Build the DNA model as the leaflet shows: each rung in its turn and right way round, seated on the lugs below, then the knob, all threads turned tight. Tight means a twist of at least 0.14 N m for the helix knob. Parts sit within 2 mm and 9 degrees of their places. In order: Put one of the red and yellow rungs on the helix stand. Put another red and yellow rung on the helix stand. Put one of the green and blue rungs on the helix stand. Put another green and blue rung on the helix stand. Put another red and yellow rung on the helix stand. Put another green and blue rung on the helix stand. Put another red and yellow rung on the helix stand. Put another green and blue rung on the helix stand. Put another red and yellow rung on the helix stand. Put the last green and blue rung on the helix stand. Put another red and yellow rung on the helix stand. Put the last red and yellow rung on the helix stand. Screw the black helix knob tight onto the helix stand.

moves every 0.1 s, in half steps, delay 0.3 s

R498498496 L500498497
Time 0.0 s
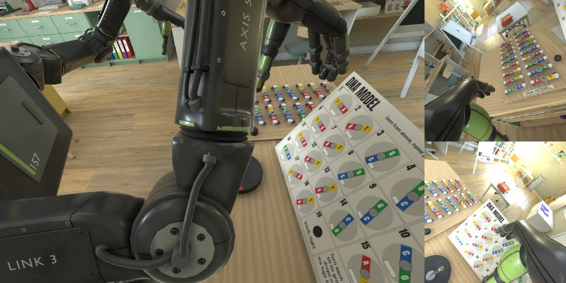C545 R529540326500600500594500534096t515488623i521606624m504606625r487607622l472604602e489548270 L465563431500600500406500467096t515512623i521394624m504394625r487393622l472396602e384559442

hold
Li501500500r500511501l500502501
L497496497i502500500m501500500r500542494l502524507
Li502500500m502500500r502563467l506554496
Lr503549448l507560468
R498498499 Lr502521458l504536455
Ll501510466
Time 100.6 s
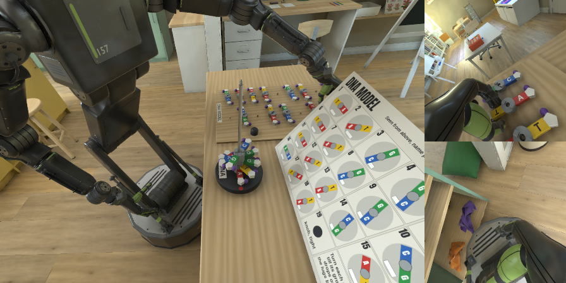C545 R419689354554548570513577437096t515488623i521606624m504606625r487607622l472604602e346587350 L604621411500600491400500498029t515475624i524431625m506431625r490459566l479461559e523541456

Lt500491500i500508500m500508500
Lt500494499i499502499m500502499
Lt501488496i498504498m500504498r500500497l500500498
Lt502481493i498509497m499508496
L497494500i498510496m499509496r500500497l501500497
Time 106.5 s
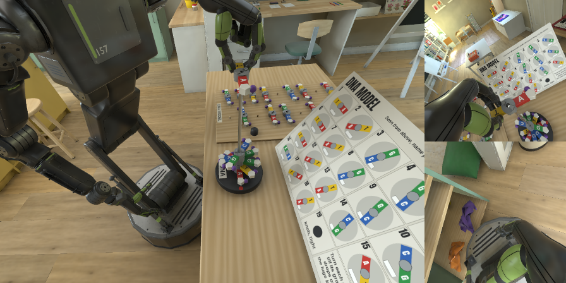C545 R419689354554547570513577437096t515488623i521606624m504606625r487607622l472604602e346587350 L510543345502599488400501496010t514465624i524440625m506440624r490458556l478459551e517491419

L500506503
L499504504
L500502506
L502502504
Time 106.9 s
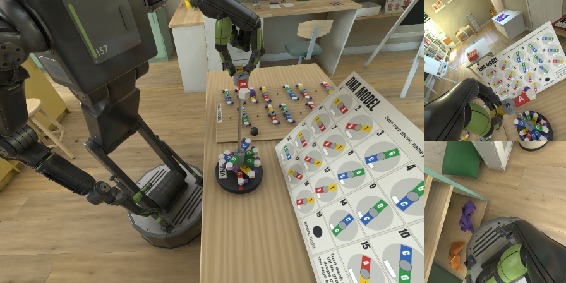C545 R419689354554547570513577437096t515488623i521606624m504606625r487607622l472604602e346587350 L510545345502599488400501496010t514465624i524440625m506440624r490458556l478459551e517492419

L502502501
L500502500
L501502498
L503502500
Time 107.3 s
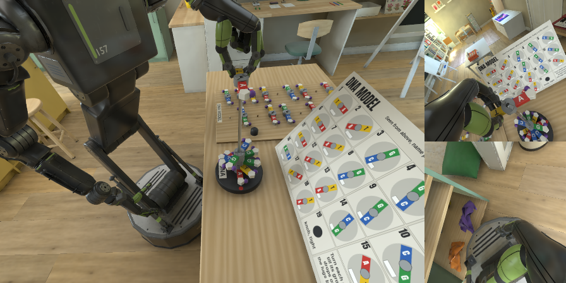C545 R419689354554547570513577437096t515488623i521606624m504606625r487607622l472604602e346587350 L510546345502599488400501496010t514465624i524440625m506439625r490458556l478459551e517492419

hold
L502500504
L496502505
L492502503
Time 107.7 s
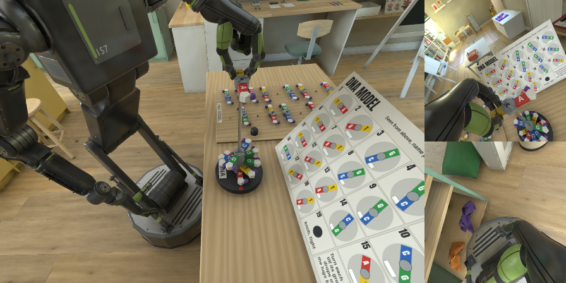C545 R419689354554547570513577437096t515488623i521606624m504606625r487607622l472604602e346587350 L510547345501599488400501496010t514465624i524440625m506439625r490458556l478459551e517493418

L493502502
hold
L503502503
L506502502
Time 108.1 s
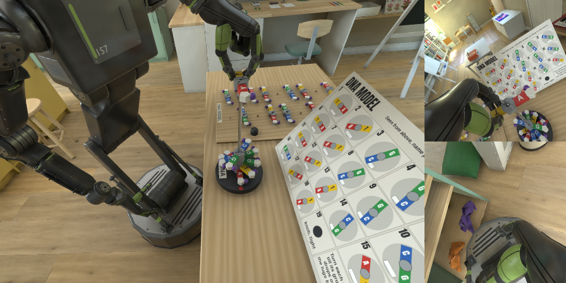C545 R419689354554547570513577437096t515488623i521606624m504606625r487607622l472604602e346587350 L509548345502599488400501496010t515465624i524440625m506440625r490458556l478459551e517493418

hold
L500500503
L499502502
L499502502
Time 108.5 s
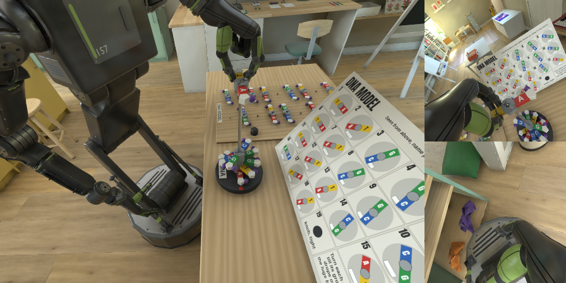C545 R419689354554547570513577437096t515488623i521606624m504606625r487607622l472604602e346587350 L510548345501599488400501496010t514465624i524440625m506440625r490458556l478459551e517493418

hold
hold
L499530502500502500500
L500564503e508528494
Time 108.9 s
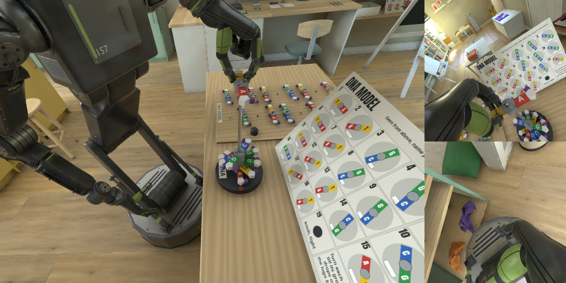C545 R419689354554547570513577437096t515488623i521606624m504606625r487607622l472604602e346587350 L510549345502599488400501496010t514465624i524440625m506440625r490458556l478459551e518494418

L502586501500502500500e511538494
L502594501500504500500e511546491
L500598503e509554487
L502596501497502500500e508556488
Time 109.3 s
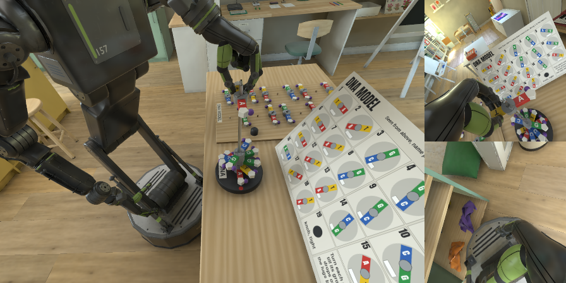C545 R419689354554547570513577437096t515488623i521606624m504606625r487607622l472604602e346587350 L510558345501599488400501497010t514465624i524440625m506440625r490458556l478459551e518497417

L502596501497504500500e505554488
L502592501500504500500
L500576503t502483494i498511496r499499499
L500558503
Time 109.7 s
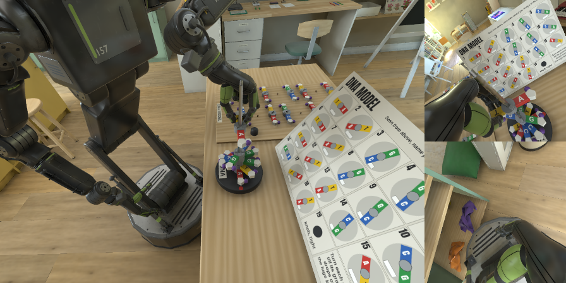C545 R419689354554547570513577437096t515488623i521606624m504606625r487607622l472604602e346587350 L510579345501599488400501500010t514465624i524440625m506440625r490458556l478459551e520508415

L500534503
L499516502498496499500
L496506502500492500500
L496504502500488500500
